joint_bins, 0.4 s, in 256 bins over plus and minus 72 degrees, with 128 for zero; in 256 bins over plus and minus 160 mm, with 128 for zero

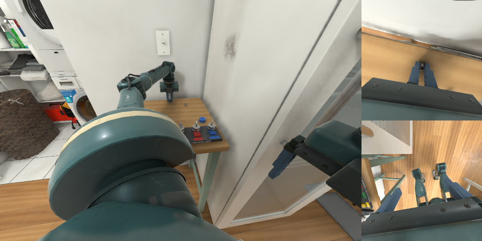R joints 111 5 -77 105 -66 98 -76, 283 56 167, 0 0 -100, 0 -100 0, 110. L joints 64 87 -57 48 80 -88 33, 311 768 17, 3 12 -99, 96 -30 0, 13. Torso joints 256. Base. Head 65 36. Camera 67 79 379, 34 73 -59, 90 -43 0

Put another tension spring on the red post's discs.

128 128 128 128 128 128 128 255 130 130 130 132 126 124 130 18 128 128 128 128 128 128
